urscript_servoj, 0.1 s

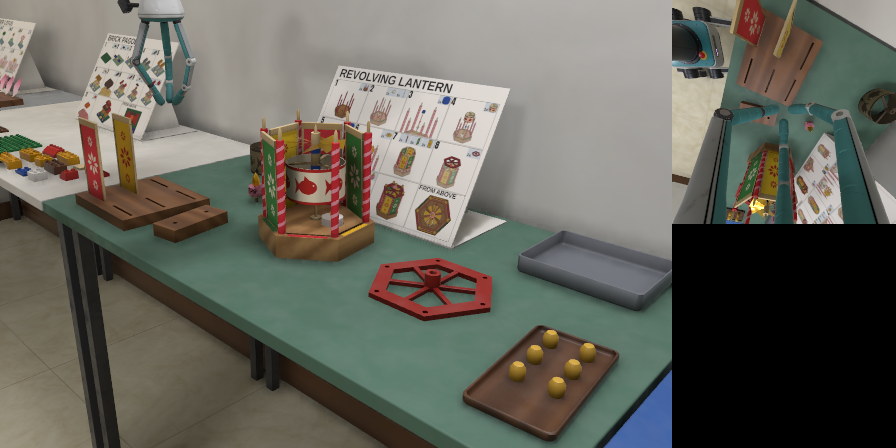R joints 95 45 -86 112 93 -95 97, 561 -165 224, 0 0 -100, 87 -50 0, 17, tips 0 -15 200, 12 7 199, -13 7 199. Torso joints 330. Base. Camera -477 -921 448, 87 34 -36, 37 -93 1
servoj([1.6557, 0.7776, -1.5089, 1.9557, 1.6213, -1.6498, 1.7008])
rq_move(231)
set_thumb([0.000, -0.015, 0.200])
set_index([0.012, 0.007, 0.199])
set_middle([-0.013, 0.007, 0.199])
set_torso([0.330])
set_base([0.000, 0.000, 0.0000])

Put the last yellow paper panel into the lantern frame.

servoj([1.6581, 0.6314, -1.5323, 1.9240, 1.6123, -1.6220, 1.7523])
rq_move(230)
set_thumb([0.000, -0.016, 0.199])
set_torso([0.329])
set_base([0.000, 0.000, 0.0001])
